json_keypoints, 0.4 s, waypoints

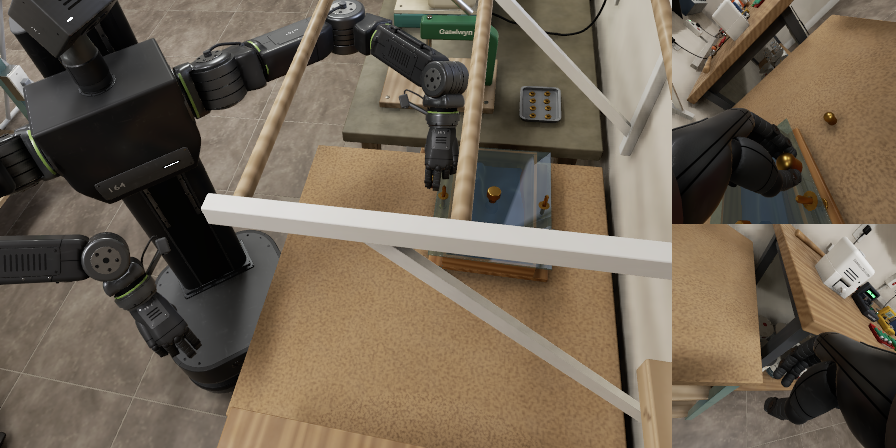R 491 -41 148, 0 1 -100, 97 26 0, 20, tips 13 23 105, 20 56 105, 6 55 105, -8 34 55, -18 33 50. L 392 518 123, 0 -1 -100, -82 57 -1, 11, tips 13 -27 104, 20 -51 106, 5 -51 105, -9 -36 47, -18 -35 43. Base. Camera 980 108 937, -58 18 -79, 45 89 -12
{"right": {"points": [490.4, -41.3, 268.3, 471.1, -45.9, 148.2, 510.0, -35.4, 148.3], "thumb": [12.9, 22.8, 104.8], "index": [19.6, 56.0, 105.0], "middle": [5.6, 55.4, 105.5], "ring": [-8.1, 33.9, 55.1], "little": [-18.0, 33.3, 49.8]}, "left": {"points": [391.8, 518.7, 243.1, 379.3, 526.5, 123.0, 404.9, 508.6, 123.2], "thumb": [12.8, -27.5, 104.4], "index": [20.0, -51.1, 105.6], "middle": [5.5, -51.5, 105.1], "ring": [-8.9, -36.0, 47.0], "little": [-18.3, -34.9, 43.2]}, "base": [0.0, 0.0, 0.000]}

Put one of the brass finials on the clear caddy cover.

{"right": {"points": [490.4, -41.4, 268.1, 471.1, -45.9, 148.0, 510.1, -35.5, 148.1], "thumb": [12.2, 22.3, 104.7], "middle": [5.6, 55.5, 105.5], "ring": [-8.6, 34.0, 55.3], "little": [-18.0, 33.0, 49.4]}, "left": {"points": [392.5, 546.3, 239.1, 384.4, 552.1, 119.1, 400.8, 540.6, 119.1], "thumb": [13.8, -39.2, 100.6], "index": [18.4, -44.3, 102.7], "middle": [5.3, -45.8, 102.9], "ring": [-9.1, -36.2, 46.7], "little": [-17.9, -34.9, 43.3]}, "base": [0.3, 0.1, 0.000]}
